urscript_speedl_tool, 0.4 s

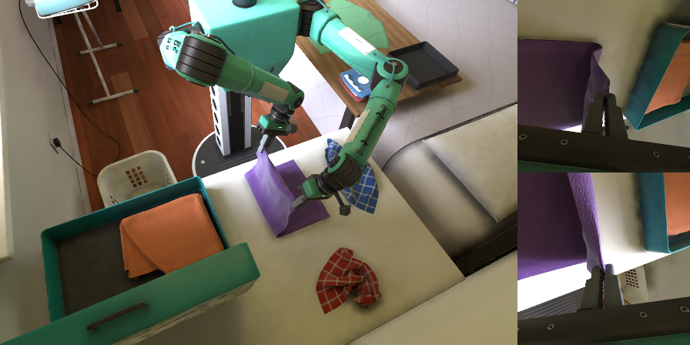R 40 917 702, -37 85 -36, -79 -50 -36, 4. L 145 918 488, -52 85 -4, -79 -50 -36, 4. Base. Camera 1847, 2 84 55, 100 -3 0

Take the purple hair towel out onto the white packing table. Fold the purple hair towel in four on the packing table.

speedl(in_tool([-0.008, -0.140, 0.042, 0.00, 0.00, 0.00]), a=5) # right
rq_move(255) # right
speedl(in_tool([0.009, -0.142, 0.041, 0.00, 0.00, 0.00]), a=5) # left
rq_move(246) # left
set_base([0.000, 0.000, 0.000])
